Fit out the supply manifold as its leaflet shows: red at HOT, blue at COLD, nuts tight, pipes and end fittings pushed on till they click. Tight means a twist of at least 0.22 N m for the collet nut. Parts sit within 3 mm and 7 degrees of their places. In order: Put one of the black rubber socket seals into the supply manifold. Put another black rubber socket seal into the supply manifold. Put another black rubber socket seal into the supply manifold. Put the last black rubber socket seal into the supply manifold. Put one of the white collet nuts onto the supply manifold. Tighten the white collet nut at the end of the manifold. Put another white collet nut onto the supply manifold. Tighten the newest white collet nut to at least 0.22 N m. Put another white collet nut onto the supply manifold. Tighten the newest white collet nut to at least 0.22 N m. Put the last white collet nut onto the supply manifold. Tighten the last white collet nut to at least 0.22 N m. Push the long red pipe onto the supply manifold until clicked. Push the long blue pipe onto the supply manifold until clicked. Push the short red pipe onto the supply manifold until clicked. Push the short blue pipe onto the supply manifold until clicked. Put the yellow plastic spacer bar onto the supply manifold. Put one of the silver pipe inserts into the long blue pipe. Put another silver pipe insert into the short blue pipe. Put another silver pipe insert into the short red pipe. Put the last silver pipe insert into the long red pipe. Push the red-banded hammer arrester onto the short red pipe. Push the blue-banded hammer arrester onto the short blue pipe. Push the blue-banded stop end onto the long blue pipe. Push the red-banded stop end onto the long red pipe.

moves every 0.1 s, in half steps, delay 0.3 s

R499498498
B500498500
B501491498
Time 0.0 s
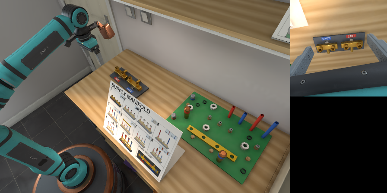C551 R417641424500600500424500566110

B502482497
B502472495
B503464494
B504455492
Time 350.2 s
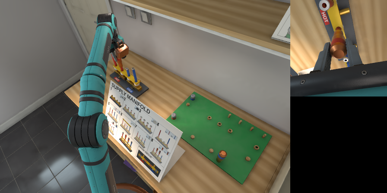C551 R439666453501600501578499562029

R498504499
hold
hold
hold
hold
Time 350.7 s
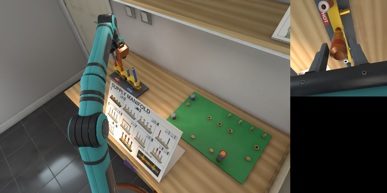C551 R439668454500600500578500562042

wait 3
R501472496
R501448496
R500424497
R499424494499500502500
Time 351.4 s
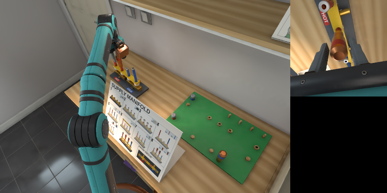C551 R439667453500600500578499562042

R498446486
R501478470
R502510440
R505530413
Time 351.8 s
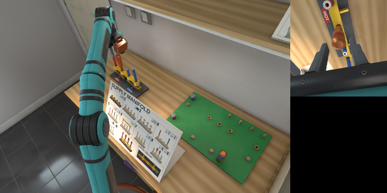C551 R439656453500600500578500562042

R515538394
R528538387
R548534388
R565528388
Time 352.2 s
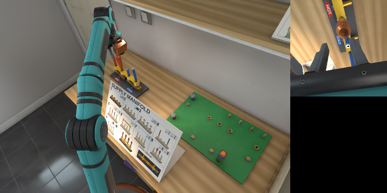C551 R440656445500600500578500562042

R577520393
R585516396
R588514399
R591512401
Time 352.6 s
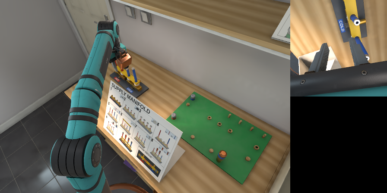C551 R447663425500600500578500562042

R593512402
R594510404
R594512404
R594510404
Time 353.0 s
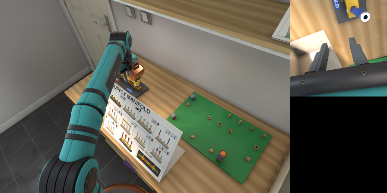C551 R462667408499600500578501562042

R594510404
R596510405
R596510405
R596512405
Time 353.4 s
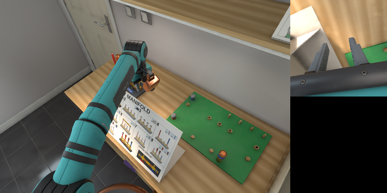C551 R479669391499600500578501562042

R595512402
R595512402
R594510404
R596510405500502497500
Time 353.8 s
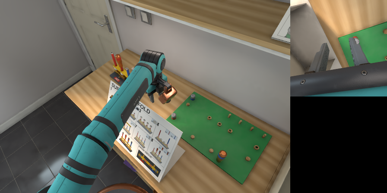C551 R496672374499600500578501562042

R596512405
R596512405
R595510404498502499500
R597512405498504499500
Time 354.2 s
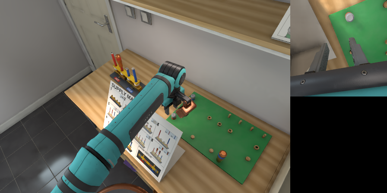C551 R513674357499600500578501562042

R596512405
R596512405
R595512404498502499500
R594512405
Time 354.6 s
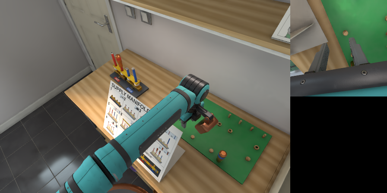C551 R530677341499600501579500561042

R592510411
R582508419
R564506438
R542504457
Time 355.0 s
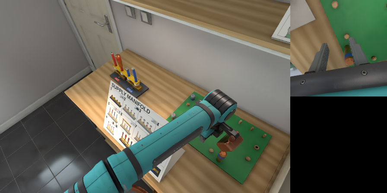C551 R546680324499600501580501560042

R522500477
hold
hold
hold
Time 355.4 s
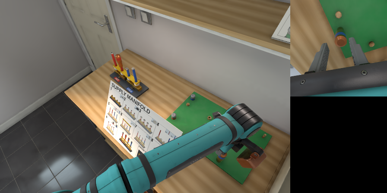C551 R559681311499600500580500560042

hold
hold
R497498500
R496498502
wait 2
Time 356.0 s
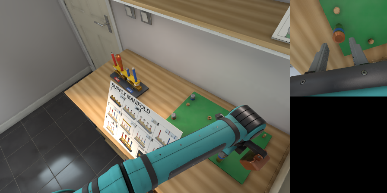C551 R560681311500600500580500560042

hold
R499514502
R499530502
R499548502
R497552500
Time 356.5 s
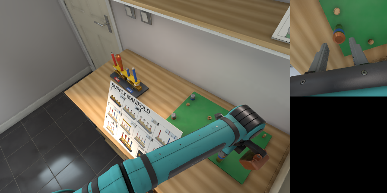C551 R560682311500600500580500560042

R497550500
R498542499
R498528499
R498516499
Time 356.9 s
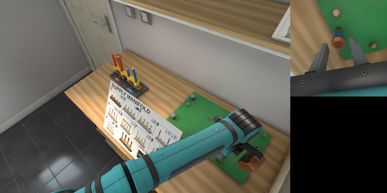C551 R560689311499600500580501560042

hold
hold
hold
R498496499501500498493
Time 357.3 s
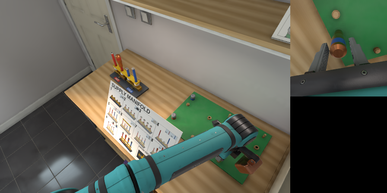C551 R560695311499600500580501560042

hold
hold
hold
R497498500500500500486
hold
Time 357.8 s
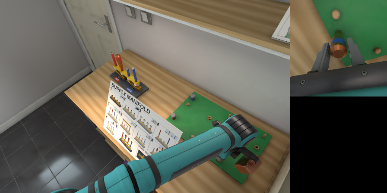C551 R560695311500600500580500560035

hold
R498498499
hold
hold
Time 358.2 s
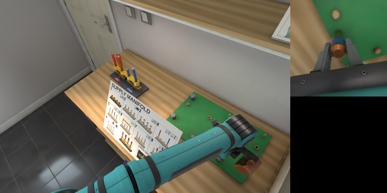C551 R560695311500600500580500560029

R498474499
R497448500
R493416502
R486402509
R475400521
R459408535
R440424550
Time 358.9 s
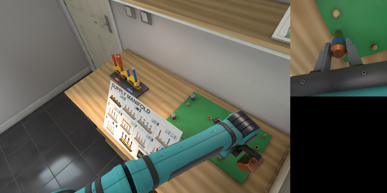C551 R560688312500600500580500560029

R425436564
R411452576
R404464586
R397474588
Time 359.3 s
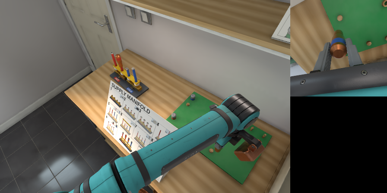C551 R554672317500600500580500559029

R396480590
R396484590
R396486590
R395486591
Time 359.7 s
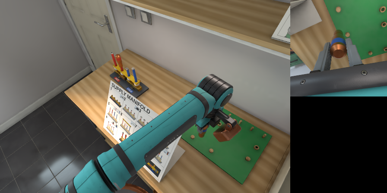C551 R535664333501600500580500560029

R395486591
R395486591
R398486591
R396486590502502501500
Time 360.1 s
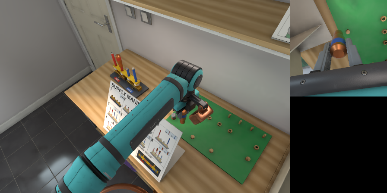C551 R519662347501600500580500560029

R398486591
R396486590
R397486591500502503500
R395486590
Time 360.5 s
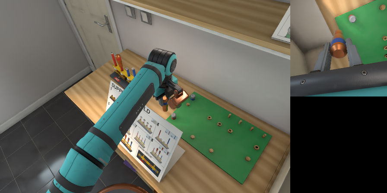C551 R501660364501600500580499559029

R396486590
R396484590
R399484593
R403484598502502501500
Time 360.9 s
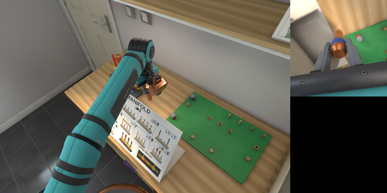C551 R483658380501600500581500558029

R408484602
R419484607
R431482613
R453482616
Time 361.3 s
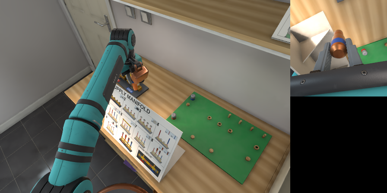C551 R465655396501600500582500558029

R472482617
R492488616
R502496609
R507510581
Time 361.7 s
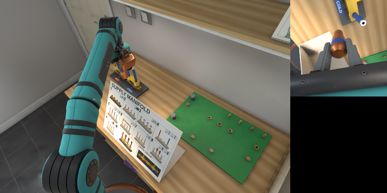C551 R452652419500600500582500557029

R504520547
R501516516
R500504503
hold
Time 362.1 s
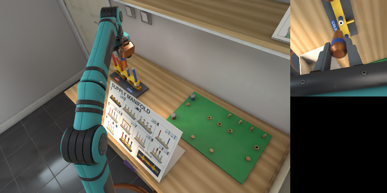C551 R452652436500600500582500557029

hold
R500498497
hold
hold
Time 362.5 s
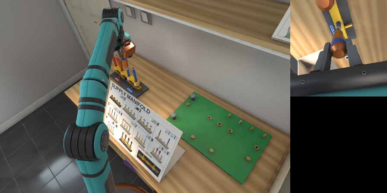C551 R452654438500600500582500557029

R501496496
R502496494
hold
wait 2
R496508502
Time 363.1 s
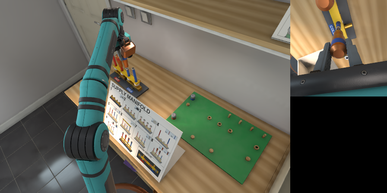C551 R452654438500600500582500557029

R493518507
R493524507
R496518502
R500508497
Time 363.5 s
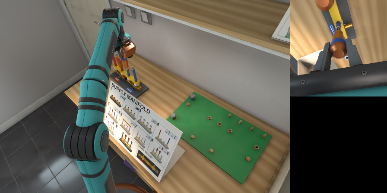C551 R452655438500600500582500557029

hold
R500498497
hold
hold
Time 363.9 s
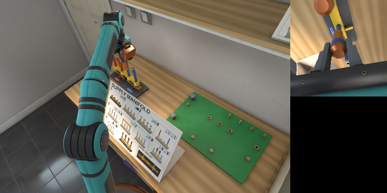C551 R451659439500600500582500557029

hold
R501498498
hold
hold
R500496497
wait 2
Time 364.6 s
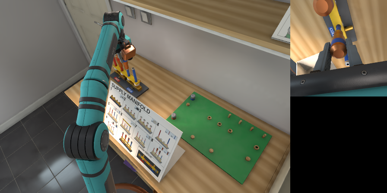C551 R451659440500600500582500557029

R500502497
R500510497
R500518497
R500522497
R500524497
R501524496501500498500
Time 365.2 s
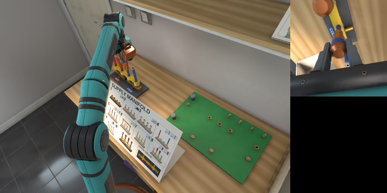C551 R451661440500600500582500557029

R500520497
R500514497
R500512497
R500514497
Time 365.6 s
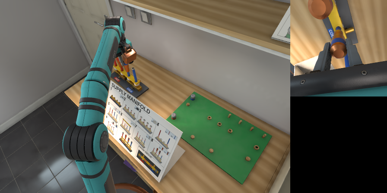C551 R451665440500600500582499557029

hold
R500514500
hold
hold
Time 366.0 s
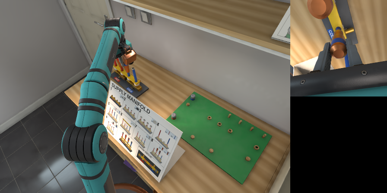C551 R451666439501600501582499557029

R501502498
R500494497
R500492497
hold
hold
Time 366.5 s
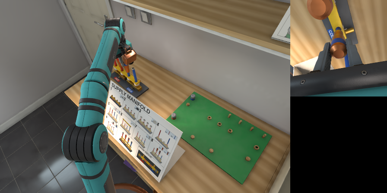C551 R451666440500600501582499557029

R500496497
hold
hold
hold
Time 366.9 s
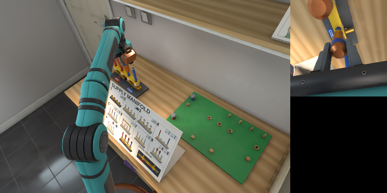C551 R451665440501600501582499557029

R500502497
R500508497
R500512497
R501514498
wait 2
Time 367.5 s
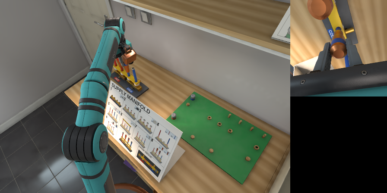C551 R451666440501600501582499557029

hold
R498508499500500500513
R498504499
R500502497
hold
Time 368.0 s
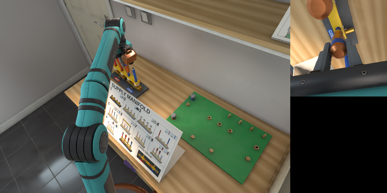C551 R451666440501600501582499557029

hold
hold
hold
hold
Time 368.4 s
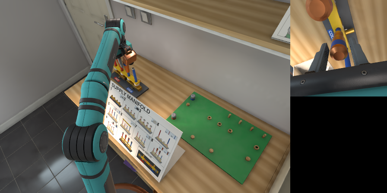C551 R451667440500600501582499557042

hold
R500472497
R500448497
R500424497
R501422496
R509442487499500502500
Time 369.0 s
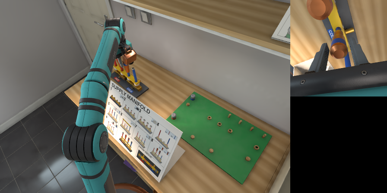C551 R451665440500600501582499557042

R519472472499502502496
R539502452
R554518433
R568528423
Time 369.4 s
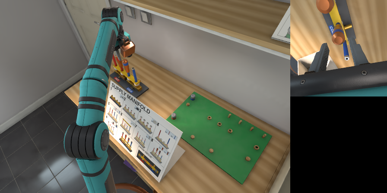C551 R453653438500600500582500557038

R575532426
R582532433
R590532440
R595530446
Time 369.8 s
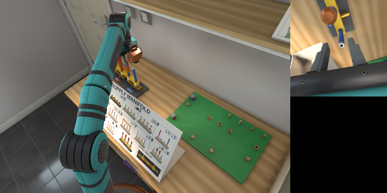C551 R464658426499600500582500557038

R598532453
R600530460
R603530464
R605530468499502497500
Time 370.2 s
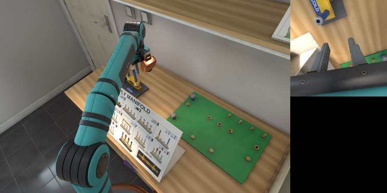C551 R478663418499600500582501557038

R604530469
R605528470
R604528471
R606528472
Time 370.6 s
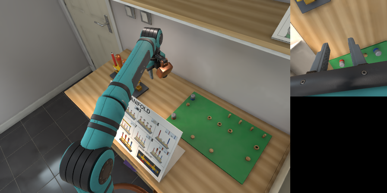C551 R496669412500600500583500556038

R604530471
R604532471500502500500
R603536473
R600542473
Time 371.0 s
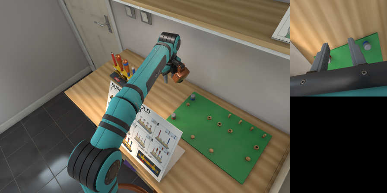C551 R515675407500600500583500556038

R596548475
R582560478
R568566481
R543560486
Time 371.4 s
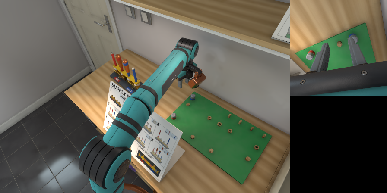C551 R535683402499600500583501556038

R524544492
R507524497
hold
R499500497
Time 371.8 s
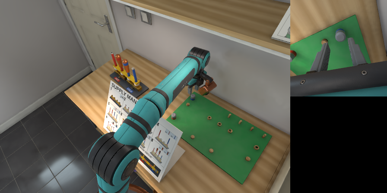C551 R544693400499600500583501555038

hold
hold
R500516500
R500536500
R500554500
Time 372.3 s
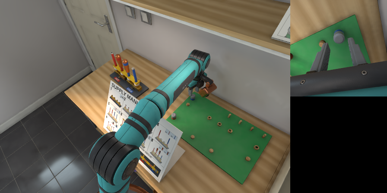C551 R545696400500600500583500555038

R501552498
R499536497
R499518497
hold
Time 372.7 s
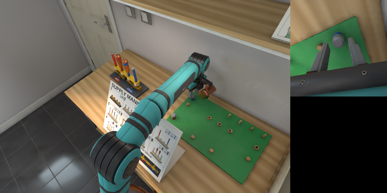C551 R545703401500600500583500555038

hold
R499498497501500498493
hold
hold
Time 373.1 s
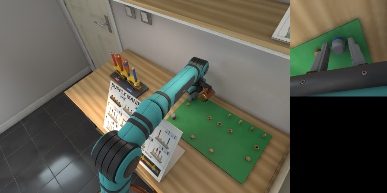C551 R545706401500600500583500555038

hold
R501496498500500500486
hold
hold
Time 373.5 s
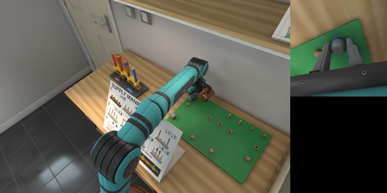C551 R545707400500600500583499555031

hold
hold
R498498499500500500490
hold
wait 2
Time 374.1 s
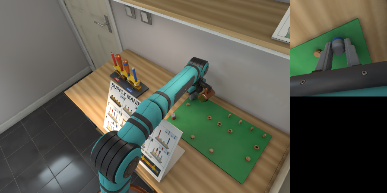C551 R545706401500600500583500555025

R499474497
R498452496
R491428499
R479422503
R453420512
